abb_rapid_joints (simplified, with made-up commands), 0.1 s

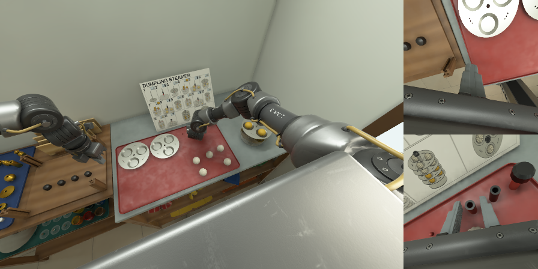R joints 70 14 -121 71 -38 -53 -17, 658 -211 38, 68 -25 -68, -35 -94 0, 33. L joints 96 33 -117 99 -66 1 -55, 521 267 187, 0 0 -100, -50 -87 0, 0. Torso joints 861. Base. Head -22 54. Camera 118 -27 746, 54 -22 -81, -37 -93 0
T_ROB_R: MoveAbsJ [70.4,14.2,-120.9,71.5,-38.5,-53.3,-16.5], v10, fine, tool0;
T_ROB_R: g_MoveTo 33.0;
T_ROB_L: MoveAbsJ [96.0,33.4,-116.7,99.5,-66.2,1.3,-54.9], v10, fine, tool0;
T_ROB_L: g_MoveTo 0.0;
Set_torso [860.6];
Set_base [0.0,0.0,0.0];
Set_head [-21.9,54.3];

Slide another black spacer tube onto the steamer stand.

T_ROB_R: g_MoveTo 9.0;
T_ROB_L: g_MoveTo 0.5;
Set_base [-0.2,-0.1,0.0];
Set_head [-22.0,54.3];
